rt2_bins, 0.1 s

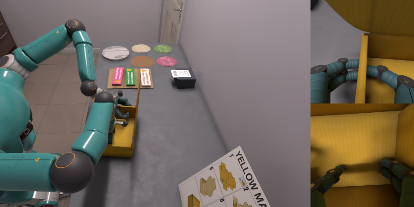R 476 -69 819, 2 -1 -100, -28 -96 0, 74, tips 0 -46 146, 12 44 147, -12 46 146. L 580 60 834, 73 -15 -66, -23 -97 -3, 5, tips 0 12 129, 12 -10 130, -12 -10 130. Base. Camera 495 -588 1537, 23 68 -69, 97 -25 8

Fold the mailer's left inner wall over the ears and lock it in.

0 128 128 128 128 128 128 108 128 128 128 128 128 128 128 128 128 128 128 128 128 128 128 255 128 128 128 128 128 128 128 128 128 128 128 128
